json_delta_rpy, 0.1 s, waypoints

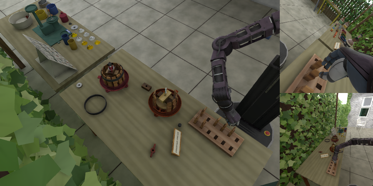R 464 -107 148, -1 0 -100, 1 100 0, 17, tips 13 25 105, 20 55 106, 5 54 105, -8 34 56, -18 33 50. Base. Camera 1051 -107 1082, -35 -43 -83, -70 71 -7

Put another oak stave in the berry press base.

{"arm": {"position": {"x": 1.7, "y": 0.2, "z": -22.8}, "rotation": {"roll": -0.2, "pitch": -0.5, "yaw": -1.1}, "thumb": {"thumb_x": 0.2, "thumb_y": -0.6, "thumb_z": 0.0}, "index": {"index_x": 0.7, "index_y": 0.7, "index_z": 0.0}, "middle": {"middle_x": 0.0, "middle_y": 0.3, "middle_z": 0.1}, "ring": {"ring_x": 0.0, "ring_y": 0.8, "ring_z": -0.7}, "little": {"little_x": 0.1, "little_y": 0.0, "little_z": 0.1}}, "base": {"forward": -0.1, "left": 0.1, "turn_left": 0.0}}
